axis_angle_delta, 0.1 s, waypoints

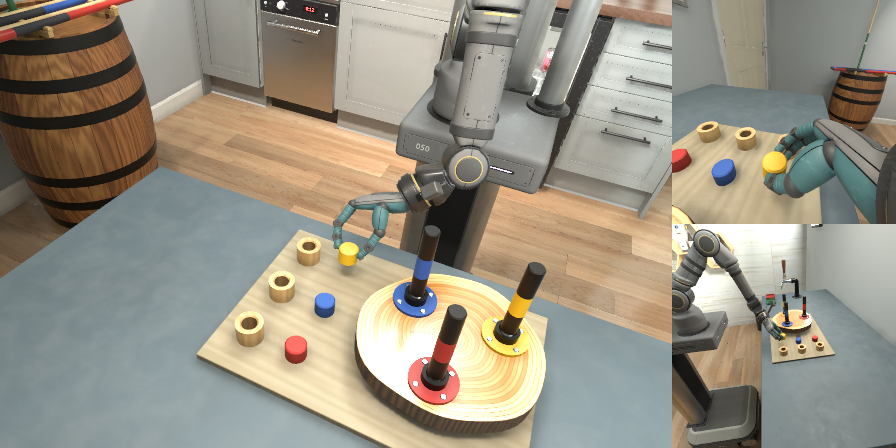R 488 -59 70, 66 -9 -74, -14 -99 0, 25, tips 12 20 104, 20 58 105, 6 57 105. Base. Camera 1002 128 577, -71 -30 -64, -43 90 6

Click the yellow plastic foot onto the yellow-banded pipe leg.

position: 1.9 5.4 9.7; rotation: -0.04 0.07 1.00 7.5; gripper: 1.1; thumb: 0.2 0.9 -0.2; index: -0.1 -0.3 -0.1; middle: 0.0 -0.4 -0.2
